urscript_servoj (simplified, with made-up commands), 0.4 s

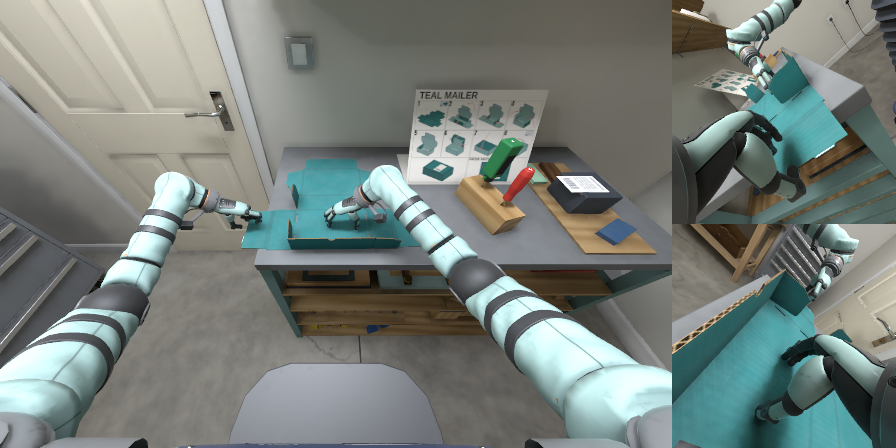R joints 52 14 -26 66 88 -91 -23, 541 -19 14, 0 1 -100, 15 99 1, 68, tips 12 -1 104, 18 80 105, 3 79 104. L joints 40 34 -6 64 113 -105 -42, 537 262 16, 3 -18 -98, -19 97 -18, 25, tips 13 -14 91, 13 -65 91, 5 -36 62. Torso joints 283. Base. Head 0 46. Camera 114 1 546, 63 0 -78, 0 -100 0
right: servoj([0.9068, 0.2441, -0.4610, 1.1466, 1.5396, -1.5797, -0.3999])
right: rq_move(40)
right: set_thumb([0.012, -0.001, 0.104])
right: set_index([0.018, 0.080, 0.105])
right: set_middle([0.003, 0.079, 0.104])
left: servoj([0.6900, 0.5913, -0.0998, 1.1162, 1.9802, -1.8338, -0.7346])
left: rq_move(177)
left: set_thumb([0.013, -0.014, 0.091])
left: set_index([0.013, -0.065, 0.091])
left: set_middle([0.005, -0.036, 0.062])
set_torso([0.283])
set_base([0.000, 0.000, 0.0000])
set_head([0.0014, 0.8028])

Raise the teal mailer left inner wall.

right: servoj([0.9032, 0.2364, -0.4629, 1.1169, 1.5303, -1.5676, -0.4258])
right: set_thumb([0.013, -0.001, 0.104])
right: set_index([0.018, 0.079, 0.105])
right: set_middle([0.004, 0.080, 0.106])
left: servoj([0.6944, 0.5804, -0.1012, 1.0956, 1.9651, -1.8234, -0.7526])
left: set_middle([0.005, -0.037, 0.063])
set_torso([0.282])
set_base([0.000, 0.000, -0.0001])
set_head([0.0029, 0.8028])
